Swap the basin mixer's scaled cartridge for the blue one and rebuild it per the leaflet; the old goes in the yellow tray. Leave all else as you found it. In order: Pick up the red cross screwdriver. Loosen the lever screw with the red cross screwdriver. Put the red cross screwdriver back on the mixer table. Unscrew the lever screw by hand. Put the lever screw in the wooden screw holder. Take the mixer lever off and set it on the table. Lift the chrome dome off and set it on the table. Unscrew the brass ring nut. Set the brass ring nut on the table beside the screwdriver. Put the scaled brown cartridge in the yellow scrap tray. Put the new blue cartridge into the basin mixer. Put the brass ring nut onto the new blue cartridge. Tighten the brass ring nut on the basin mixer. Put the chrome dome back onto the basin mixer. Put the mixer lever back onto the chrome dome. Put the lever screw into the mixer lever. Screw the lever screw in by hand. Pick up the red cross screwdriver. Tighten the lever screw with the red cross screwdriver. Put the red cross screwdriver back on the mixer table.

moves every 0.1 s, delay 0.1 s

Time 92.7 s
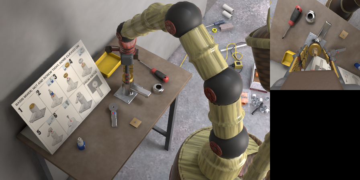C554 R492841515500600500485500401054e538698456

hold
R501498499501500500500
hold
hold
hold
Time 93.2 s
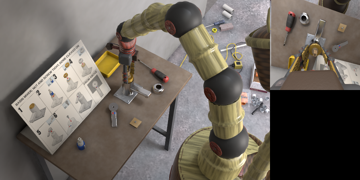C554 R492841515500600500472500404049e538698456

R501499499500477500500
R501499499500454500500
R501498499500440500500
R501498499500440500500
R501498499500440500500
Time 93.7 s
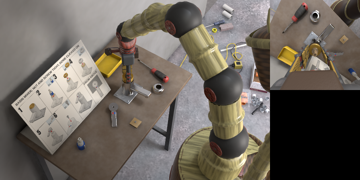C554 R492841515500600500522500402049e538698456

R501498499500440500500
R501498499500440500500
R501498499500440500500
R501498499500439500500
R501498498500439500500
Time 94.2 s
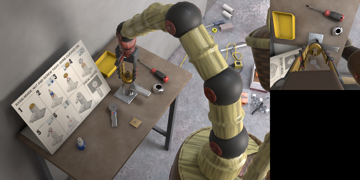C554 R492841515500600500595500470049e538698456

R501498498500440500500
R501499498500440500500
R501498498500440500500
R501498498500440500500
R502498498500440500500
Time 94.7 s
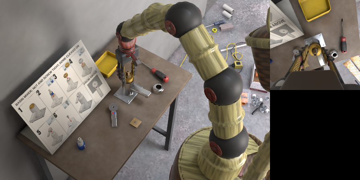C554 R492841515500600500574500567049e538698455

R502498499500439500500
R502499499500439500500
R502499499500440500500
R502499499501440500500
R502499499501440500500
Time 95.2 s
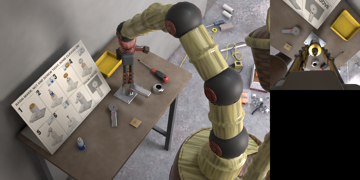C554 R492841515499600500479500598049e539698455

R501499499501440499500
R501499499501440500500
R502499499501439500500
R502499499501443500510
R502499499501463500508
